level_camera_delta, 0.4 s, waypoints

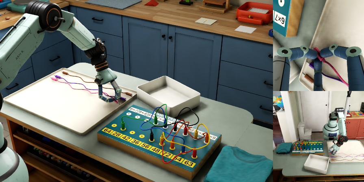R -111 840 1408, 35 87 -34, -62 49 61, 10, tips 0 -11 130, 13 5 130, -12 6 130. Base. Camera 1669, -1 49 87, 100 2 0

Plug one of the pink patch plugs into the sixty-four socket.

R500500500500499500490t500501498i493498496m507498496 B500500500
